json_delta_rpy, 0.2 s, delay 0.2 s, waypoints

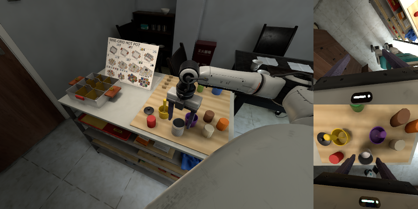R 378 -340 100, -1 0 -100, -92 -39 1, 82. L 301 321 497, 0 0 -100, 0 -100 0, 128. Base. Head -34 45. Camera 137 -46 573, 59 -40 -70, -57 -82 0

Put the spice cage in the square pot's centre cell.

{"right": {"position": {"x": 0.1, "y": 0.2, "z": -7.4}, "rotation": {"roll": 0.1, "pitch": -0.2, "yaw": -0.5}}, "left": {"position": {"x": -0.4, "y": 0.3, "z": -0.2}}, "base": {"forward": 0.7, "left": 0.1, "turn_left": 0.0}, "head": {"pan": 1.0, "tilt": -0.1}}
